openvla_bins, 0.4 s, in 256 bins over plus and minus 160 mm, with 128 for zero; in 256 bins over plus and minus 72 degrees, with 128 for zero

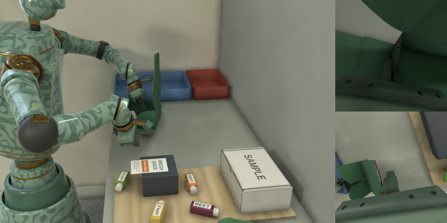R -112 112 1265, 21 58 79, -5 81 -58, 0. L -90 8 1616, 41 90 16, -6 21 -98, 2. Base. Camera 714, -1 -91 -42

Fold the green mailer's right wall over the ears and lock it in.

128 103 151 128 128 128 0 128 135 128 144 129 127 0 128 128 128
